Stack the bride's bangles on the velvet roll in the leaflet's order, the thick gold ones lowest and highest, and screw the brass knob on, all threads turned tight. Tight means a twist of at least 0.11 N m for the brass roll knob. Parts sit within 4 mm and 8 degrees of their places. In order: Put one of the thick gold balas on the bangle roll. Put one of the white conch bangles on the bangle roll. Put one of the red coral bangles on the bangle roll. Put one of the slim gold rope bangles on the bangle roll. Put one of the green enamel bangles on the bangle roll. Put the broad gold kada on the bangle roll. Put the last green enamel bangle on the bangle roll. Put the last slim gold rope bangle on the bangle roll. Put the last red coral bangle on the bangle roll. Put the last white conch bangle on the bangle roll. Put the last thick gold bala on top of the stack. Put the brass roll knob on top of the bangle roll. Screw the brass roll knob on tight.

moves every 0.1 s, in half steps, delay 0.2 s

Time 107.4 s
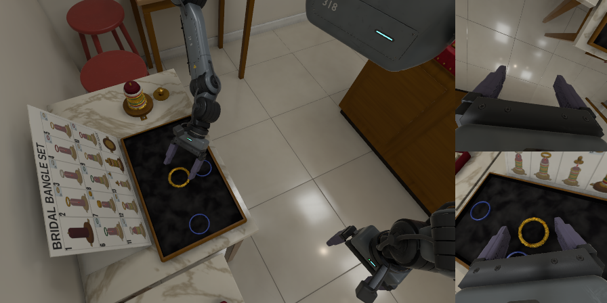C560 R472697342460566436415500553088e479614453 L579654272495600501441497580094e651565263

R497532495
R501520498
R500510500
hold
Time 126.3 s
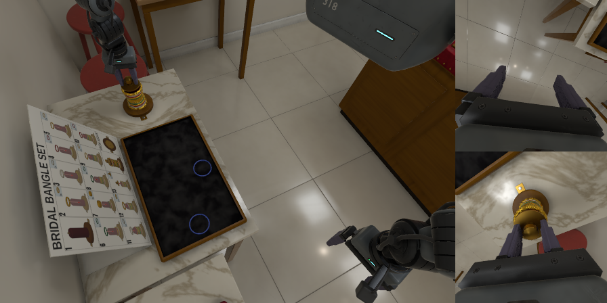C560 R423676421500600500402500482037e467576471 L579654272495600501441497580094e651564263

hold
hold
hold
R498500499500518500492
R498500499500546500500
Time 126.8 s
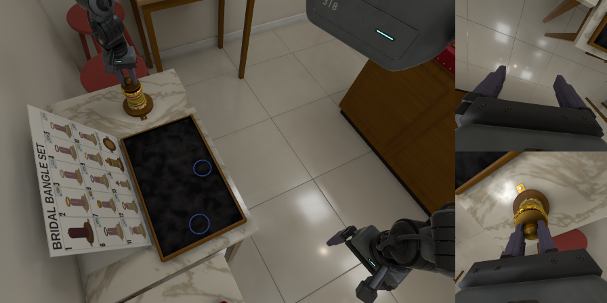C560 R424676421500600500402500482027e467576471 L579654272495600501441497580094e651564263

R498500499500574500500
R498500501500594500500
R498500499500602500500
R498500499500606500500
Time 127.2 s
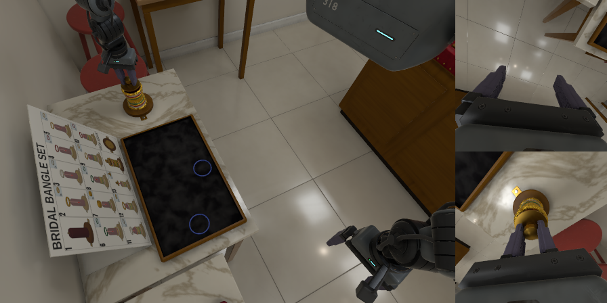C560 R424676421500600500403500522027e467577471 L579654272495600501441497580094e651564263

R498500499500606500500e500500500
R498500499500606500500
R498500499500606500500
R498500499500606500500
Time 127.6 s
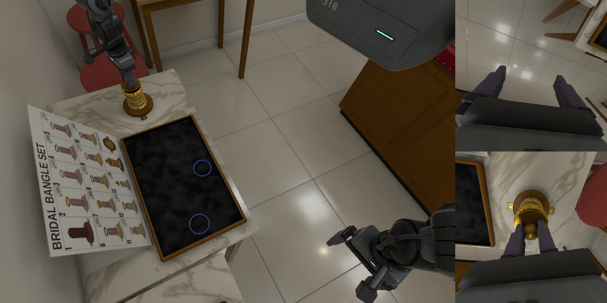C560 R424676421500600500447500585027e468578471 L579655272495600501441497580094e651564263

R498500499502606501500
R498500499502608501500
R498500499500606500500
R498500499500606500500
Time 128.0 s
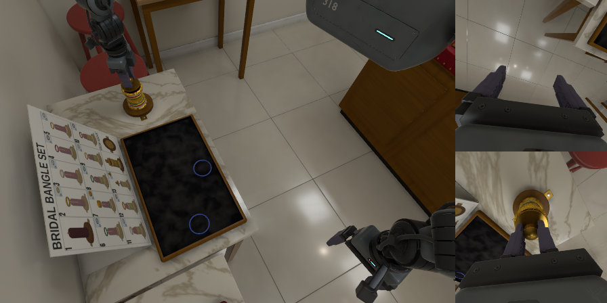C560 R424676421500600500524500597027e468580471 L579654272495600501441497580094e651564263

R498500499500606500500
R498500499502606501500
R498500499502608501500
R498500499500608500500
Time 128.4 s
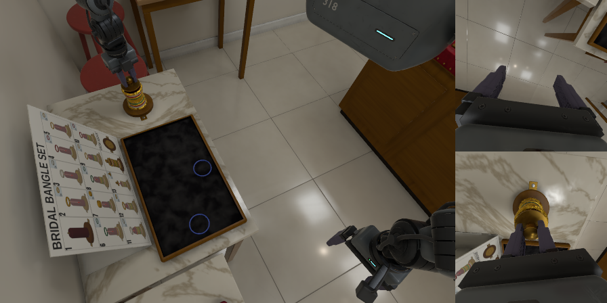C560 R424676421500600500586500551027e469581472 L579654272495600501441497580094e651564263

R498500499500606500500e500500500
R498500499500606500500
R498500499500606500500
R498500499500606500500
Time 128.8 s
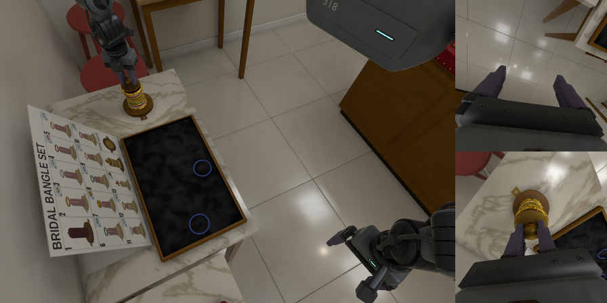C560 R424676421500600500597500474027e469582472 L579655272495600501441497580094e651564263

R498502499500606500500
R498502499500606500500
R498502499502606501500
R498502499502606501500
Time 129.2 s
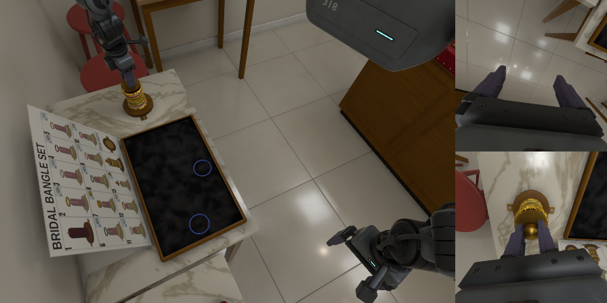C560 R424676421500600500549500413027e470584472 L579654272495600501441497580094e651564263

R498502499500600500500
R498500499500588500500
R498500499500562500500
R498500499500528500500
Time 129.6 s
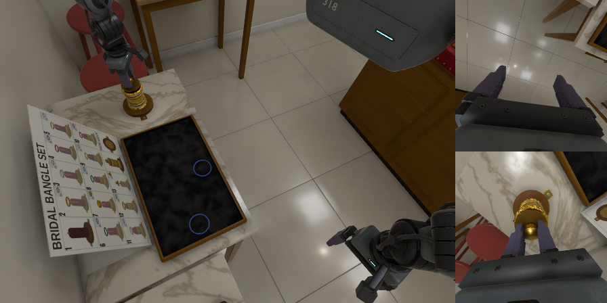C560 R424676421500600500476500403027e470586472 L579654272495600501441497580094e651564263

hold
hold
R498500499500502500510
hold
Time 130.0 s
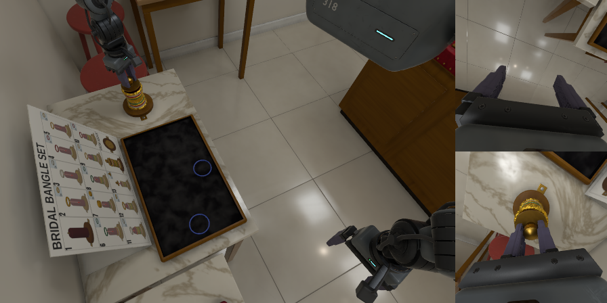C560 R424676421500600500457500409027e470586472 L579654272495600501441497580094e651564263

hold
hold
hold
hold
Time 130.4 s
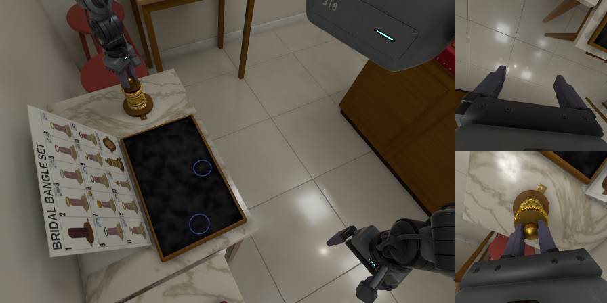C560 R423676421500600500457500410037e470586472 L579654272495600501441497580094e651564263

R501502502500494500500
R499500502500468500500
R500500500500440500500
R501500498500416500500
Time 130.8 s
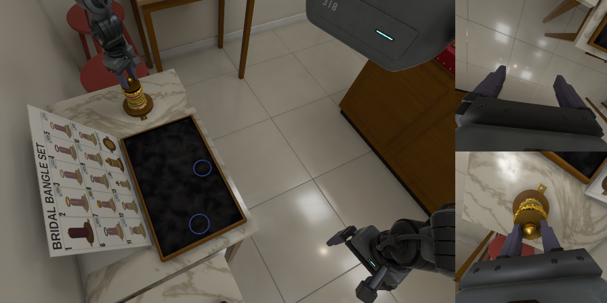C560 R423677421500600500461500408037e470586472 L579654272495600501441497580094e651564263

R501500498500402500500
R500500500500396500500e496486501
R500500500500396500500
R499498502500396500500
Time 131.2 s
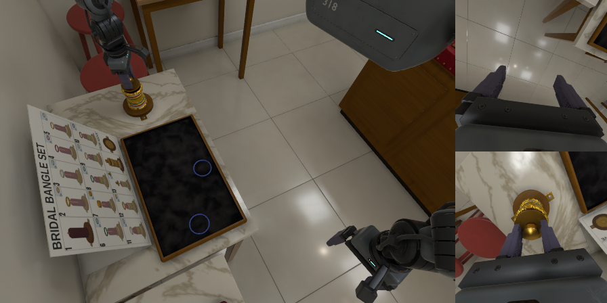C560 R424677421500600500525500403037e470584472 L579654272495600501441497580094e651564263

R500500500500394500500
R500500500500394500500
R498500499498396499500
R499500502500396500500
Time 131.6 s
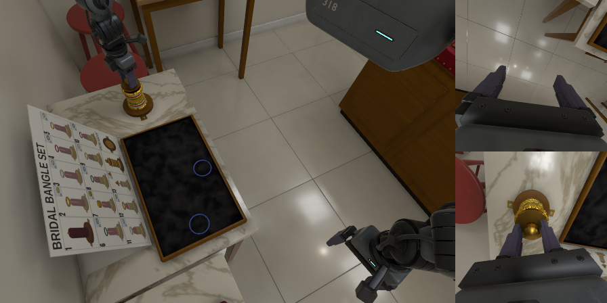C560 R424676421500600500591500459037e469583472 L579654272495600501441497580094e651564263

R500500500500396500500
R501500498500394500500
R500500500500394500500
R500500500500396500500
